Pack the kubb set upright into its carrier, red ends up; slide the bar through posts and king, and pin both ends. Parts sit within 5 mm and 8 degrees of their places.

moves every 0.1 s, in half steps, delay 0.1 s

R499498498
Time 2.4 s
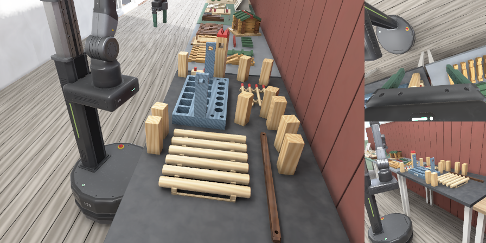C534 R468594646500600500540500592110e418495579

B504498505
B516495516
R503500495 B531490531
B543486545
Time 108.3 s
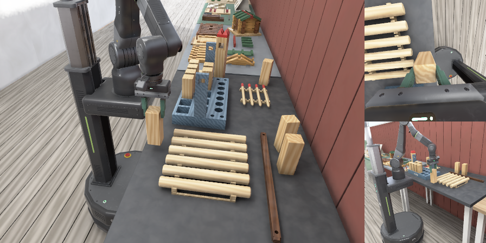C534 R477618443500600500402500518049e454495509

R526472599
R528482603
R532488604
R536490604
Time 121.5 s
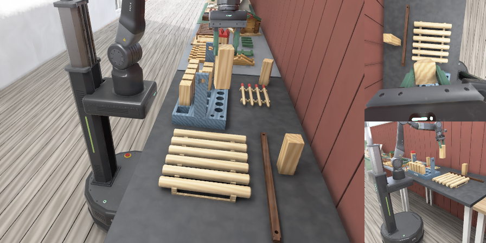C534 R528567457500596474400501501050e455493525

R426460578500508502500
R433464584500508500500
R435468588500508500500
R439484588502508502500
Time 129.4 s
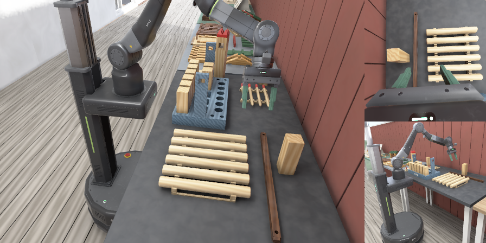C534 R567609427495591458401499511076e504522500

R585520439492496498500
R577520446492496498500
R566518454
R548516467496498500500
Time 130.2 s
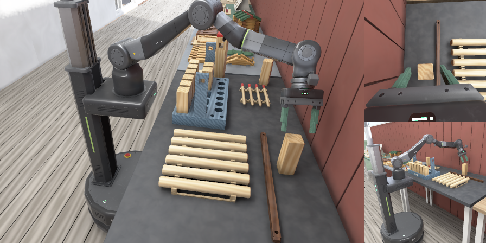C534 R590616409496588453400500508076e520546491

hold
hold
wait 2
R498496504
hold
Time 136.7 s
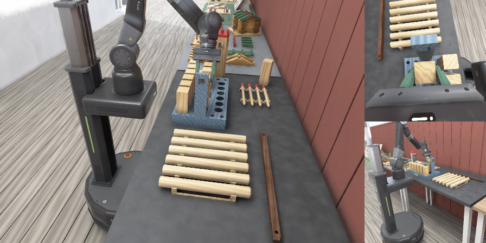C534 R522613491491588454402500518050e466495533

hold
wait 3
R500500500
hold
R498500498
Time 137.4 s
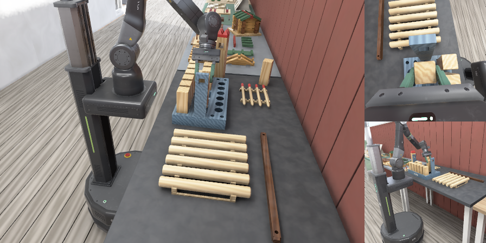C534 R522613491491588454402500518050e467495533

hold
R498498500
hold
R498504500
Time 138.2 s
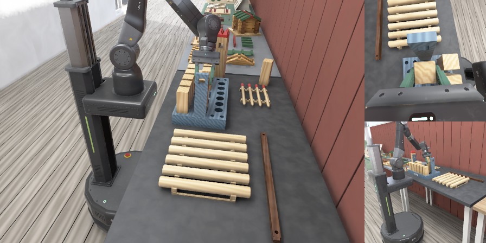C534 R522616490491588454402500518050e469496533

R498514500500500498500
R498518500
R498522500
R500530500
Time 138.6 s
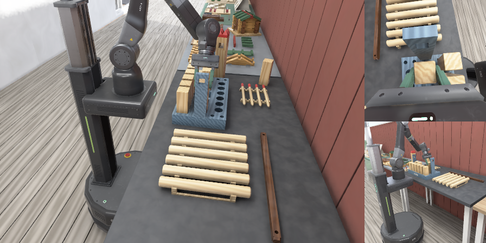C534 R522620490492588454402501518050e472497533

R498534502
R498528502
R498520500
hold
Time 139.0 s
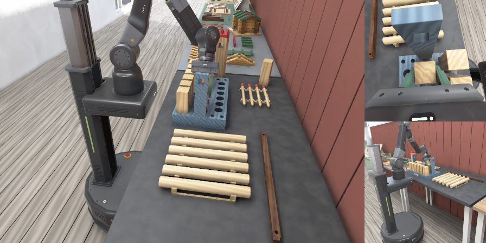C534 R522627491492588454402500518050e478499532

hold
hold
R498500500500500500510
R500500500500500500507
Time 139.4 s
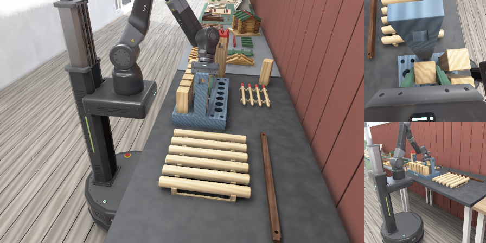C534 R522627490492588454402500518050e479499532

hold
hold
hold
hold
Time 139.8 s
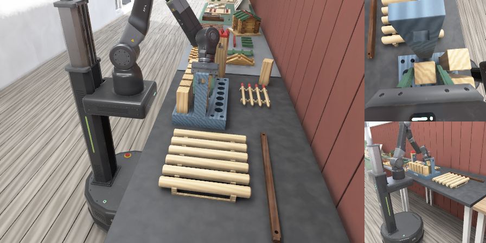C534 R522627490492588454402500518057e479499532

R498494500
R498484500
R498470500
R498454500
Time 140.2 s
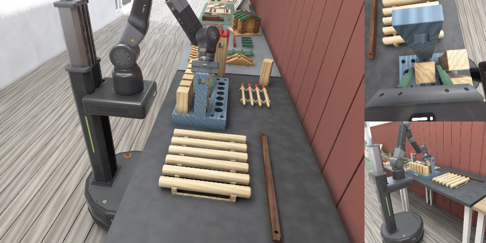C534 R522623490492588454402500518057e476498533

R504450508500498500500
R517460519502494502500
R534472536502486502519
R551480555502480502500
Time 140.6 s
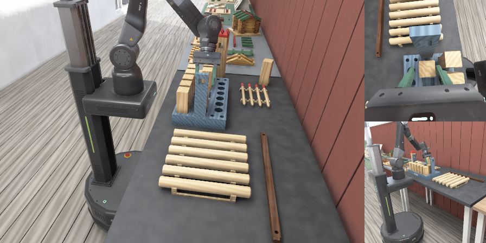C534 R526615494494589454401500513057e469496534

R564488571504476502500
R572492578506474502500
R577494580506470502500
R577498582506468504500
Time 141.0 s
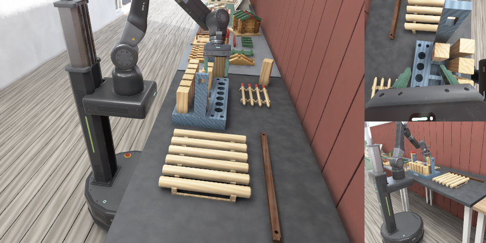C534 R541613511501590457400498493076e474498540

R577500582506468504500
R577500582506466502500
R577500582506466502500
R577500582506466502500
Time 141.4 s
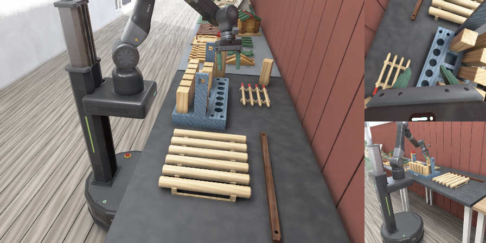C534 R558613529509592461405496469076e482502547

R579500580506466502500
R580500578508466502500
R582502576508464502500
R582500574506464502500
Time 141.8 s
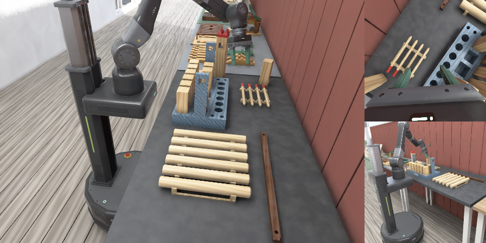C534 R578614548517594470418496442076e491508554

R582500572506466502500
R584500571506468502500
R584500571508468502500
R584500571506468502500
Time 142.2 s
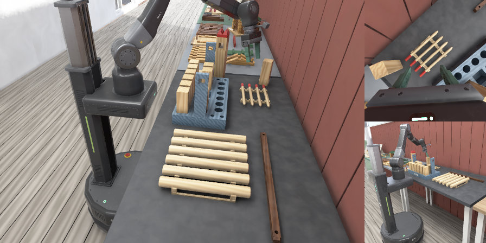C534 R594614562520595478433497426076e501517560

R582502572506468502500
R582504570506470502500
R574504562506474502500
R561506553504480500500
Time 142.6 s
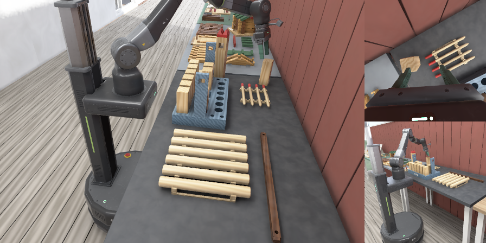C534 R612615577522596486450499413076e513530567

R544506538504486500500
R527506523502492500500
R513504509
R504502504
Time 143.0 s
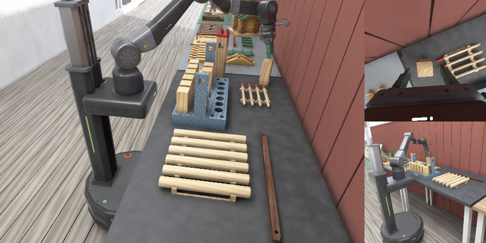C534 R619617583523597489457500410076e518538570

hold
hold
hold
R496496498
R496498498
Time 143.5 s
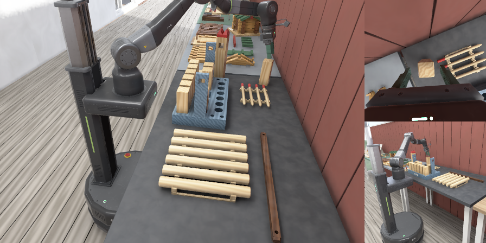C534 R619617583523597489456500410076e518538570

R496504498
R494512498
R492526498502502500500
R492536498
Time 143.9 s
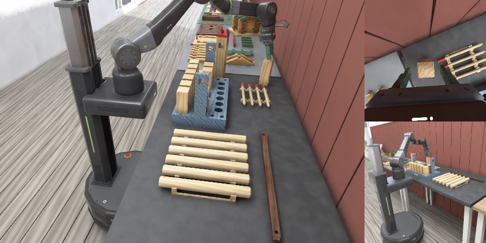C534 R618621583523597489456501410076e518538570

R496540498
R498538500
R498530500
R498520498
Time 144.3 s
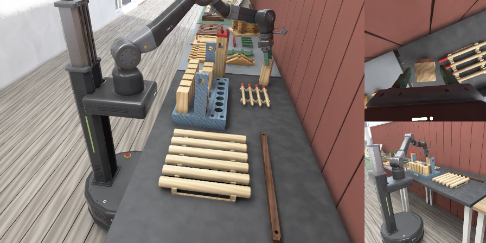C534 R618629584523597489456500410076e520541571

hold
hold
R496498498500500498460
R496498498500500500460
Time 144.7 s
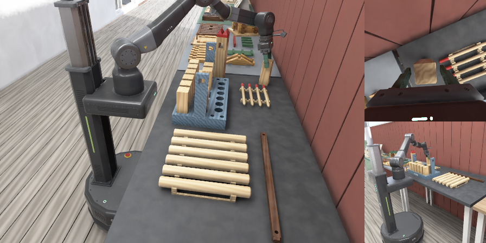C534 R618630583523597489456501410076e520541571

R498498500500500500460
hold
R498498498500500500460
R498496498500500500460
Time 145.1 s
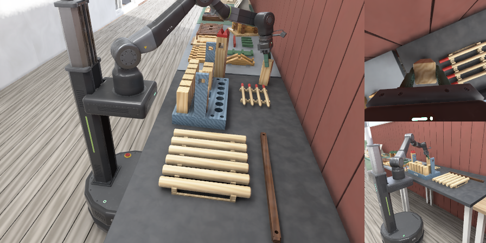C534 R618630583523597489456500410050e520541571

R498496498500500500490
R498496498500500500490
R498496498500500500490
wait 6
R496496496
hold
R496494498
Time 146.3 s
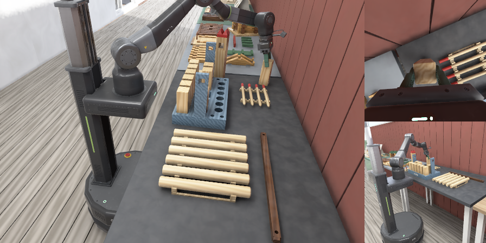C534 R618630583523597489456500410050e520541571

hold
hold
R498488498
R496476496
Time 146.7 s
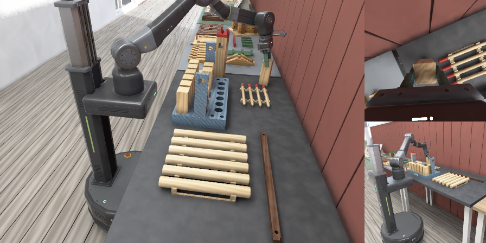C534 R618629583523597489456500410050e520541570

R489458491500506498500
R479448483500512498500
R458446466500520500500
R435454448500526502500
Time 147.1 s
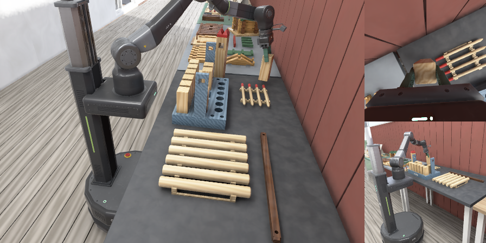C534 R612618578522597486446500416050e515533568

R420464434500530500500
R412472429500532500500
R410480427500534500500
R410484427500536502500
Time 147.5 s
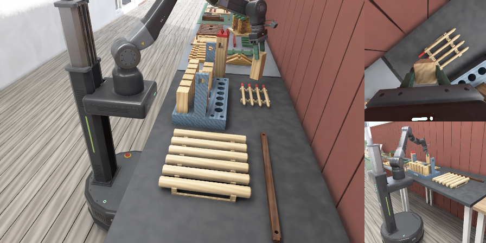C534 R594613563519597482427501431050e503518560

R410488427500536502500
R410490427500536500500
R408492427500538500500
R408492427498538502500
